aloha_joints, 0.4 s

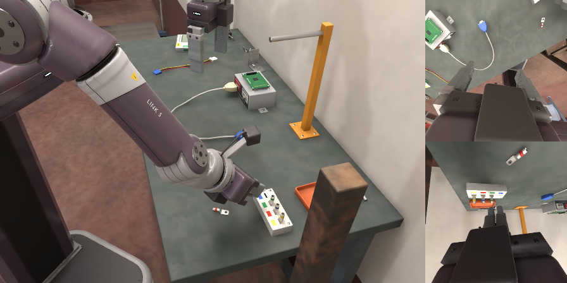R joints -25 56 41 51 -79 -26 -135, 545 148 86, 31 63 -71, -91 41 -4, 7. L joints 21 12 20 116 0 32 -21, 360 304 254, 0 0 -100, 0 -100 0, 94. Torso joints 797. Camera 703 -313 606, -37 67 -64, 88 48 0
[0.366, 0.212, 0.355, 2.023, 0.000, 0.552, -0.366, 1.00, -0.441, 0.976, 0.711, 0.894, -1.374, -0.462, -2.361, 0.07, 0.797]

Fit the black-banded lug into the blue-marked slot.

[0.365, 0.213, 0.355, 2.022, 0.000, 0.552, -0.365, 1.00, -0.555, 0.909, 0.768, 0.885, -1.073, -0.242, -2.239, 0.00, 0.797]
